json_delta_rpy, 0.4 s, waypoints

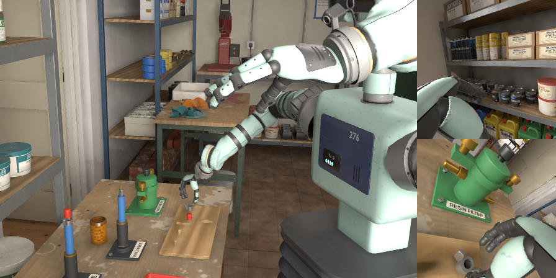R 229 -633 53, 0 0 -100, 43 -90 0, 40, tips 13 13 104, 20 66 105, 6 65 105. L 464 305 610, 53 -52 -68, -83 -47 -29, 81, tips 13 10 103, 18 -89 104, 3 -89 105. Base. Camera 676 786 719, -32 -90 -29, -94 33 3

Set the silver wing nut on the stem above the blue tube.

{"right": {"position": {"x": 0.9, "y": 0.7, "z": -19.2}, "rotation": {"roll": 0.0, "pitch": 0.0, "yaw": -0.5}, "grip": 0.38, "thumb": {"thumb_x": 0.0, "thumb_y": 5.0, "thumb_z": 0.0}, "index": {"index_x": 0.0, "index_y": -6.1, "index_z": 0.0}, "middle": {"middle_x": 0.0, "middle_y": -4.2, "middle_z": 0.0}}, "left": {"position": {"x": -0.2, "y": 0.1, "z": 0.0}, "rotation": {"roll": 0.0, "pitch": 0.1, "yaw": 0.0}}}
